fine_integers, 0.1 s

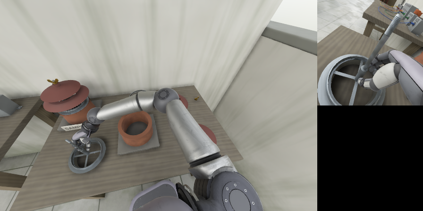R 430 221 75, -36 18 -91, 45 89 0, 27, tips 13 19 105, 18 59 105, 3 60 105, -10 59 102. Base. Camera 123 -32 584, 61 -27 -75, -40 -92 0
43019,22079,7451,-6350,-26556,-1311,2748,1266,1904,10460,1759,5864,10534,347,5961,10481,-1039,5915,10234,0,0,0

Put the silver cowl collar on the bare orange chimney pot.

42277,22476,7042,-6350,-26546,-1320,1994,1266,2304,10460,1759,5364,10534,347,5561,10481,-1039,5415,10234,-11,27,0
